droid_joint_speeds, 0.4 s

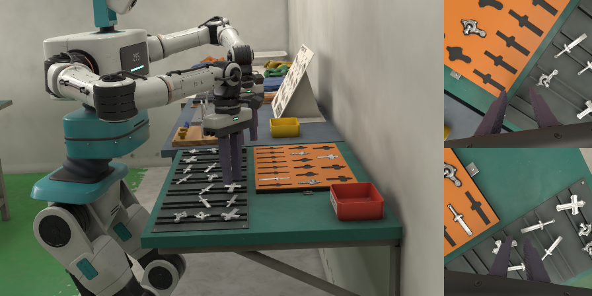R joints 84 47 -84 105 86 -92 -92, 454 -210 855, 1 0 -100, -51 -86 0, 24. L joints 103 42 -108 111 -85 77 31, 424 169 856, 2 0 -100, -60 -80 -1, 46. Torso joints 300. Base. Camera 751 -1515 1291, -23 94 -26, 97 22 -6

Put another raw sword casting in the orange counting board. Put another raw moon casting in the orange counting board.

[-0.10, 0.60, 0.05, 0.44, 0.00, 0.05, 0.82, 0.81, 0.06, 0.41, -0.06, 0.95, -0.21, -0.01, -0.59, 0.64, 0.001, 0.000, 0.000, 0.000]
